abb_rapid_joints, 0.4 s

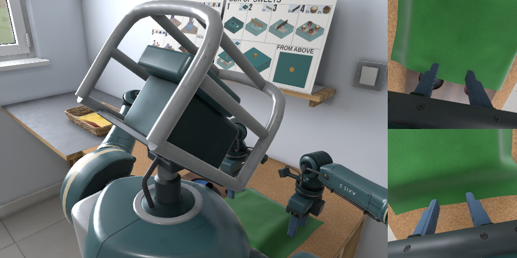R joints 90 23 -91 92 -88 84 -20, 471 -38 48, 1 9 -100, 100 -2 0, 47. L joints 110 40 -115 98 -73 73 -38, 477 173 64, 0 -9 -100, -100 1 0, 47. Torso joints 264. Base. Camera -216 -276 631, 67 62 -40, 68 -73 1
T_ROB_R: MoveAbsJ [90.1,22.5,-90.7,91.6,-88.4,84.5,-19.6], vmax, fine, tool0;
T_ROB_R: g_MoveTo 47.0;
T_ROB_L: MoveAbsJ [109.9,40.2,-114.8,98.2,-72.9,72.6,-38.1], vmax, fine, tool0;
T_ROB_L: g_MoveTo 47.1;
Set_torso [263.8];
Set_base [0.0,0.0,0.0];

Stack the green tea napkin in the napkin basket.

T_ROB_R: MoveAbsJ [88.3,22.5,-91.8,91.5,-90.1,82.7,-19.7], vmax, fine, tool0;
T_ROB_L: MoveAbsJ [108.1,40.0,-115.6,98.3,-74.4,70.6,-37.7], vmax, fine, tool0;
Set_base [0.1,-0.1,0.0];
